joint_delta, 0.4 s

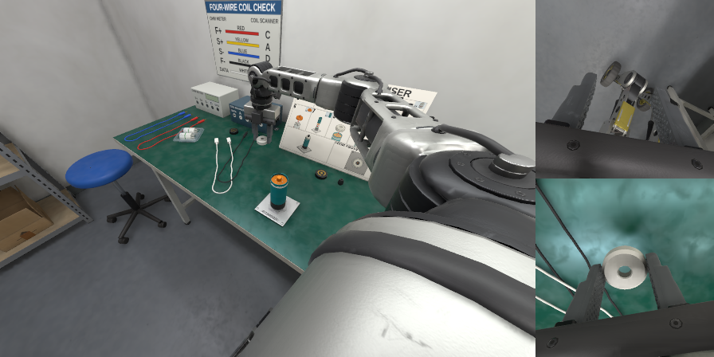R joints 84 55 -83 61 -94 89 -106, 528 -445 89, 1 0 -100, -93 -37 -1, 44. L joints 117 79 -98 122 -75 103 -111, 331 333 211, -1 0 -100, 43 -91 0, 57. Torso joints 364. Base. Head -44 44. Camera 99 -57 441, 52 -50 -70, -70 -72 0

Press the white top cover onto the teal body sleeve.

R569522521587511598531490 E501500
